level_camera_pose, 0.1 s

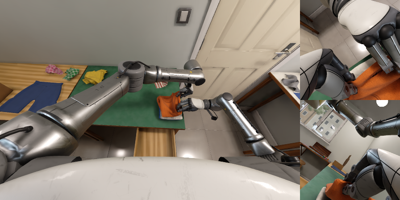R 196 590 315, -74 67 2, -67 -74 2, 0, tips 17 41 135, 26 55 136, 5 58 137, -11 52 131. L 208 589 428, -55 84 2, -84 -55 3, 0, tips 17 -41 135, 25 -56 136, 5 -55 135, -11 -51 131. Base. Head 0 56. Camera 1498, 0 83 56, 100 0 0
R549647329426567502433426502000t500500500i500500500m500500500r500500500 L552647357445584502416445503000t500500500i500500500m500500500r500500500 B500500500 E500500

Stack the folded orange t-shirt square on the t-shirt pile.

R551651328426567502433426502000t505540479i493476488m500486492r500499500 L554650357446584502416446502000t505461479i494525488m500511494r500500501
